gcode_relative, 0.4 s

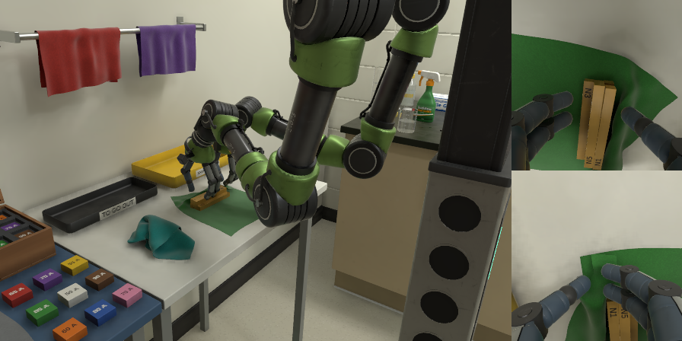R 567 -139 37, 4 0 -100, -100 7 -4, 12, tips 0 -15 146, 12 14 147, -12 14 147. L 547 -3 53, 0 0 -100, 100 -2 0, 50, tips 0 34 145, 12 -33 147, -12 -33 147. Base. Camera -188 822 549, 52 -77 -37, -83 -56 2

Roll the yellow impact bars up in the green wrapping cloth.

T1 G91 G1 X1.6 Y-0.6 Z-15.4 A0.0 B1.2 C0.0 S11.9
T2 G91 G1 X0.0 Y0.0 Z0.0 A0.0 B0.0 C0.0 S49.6
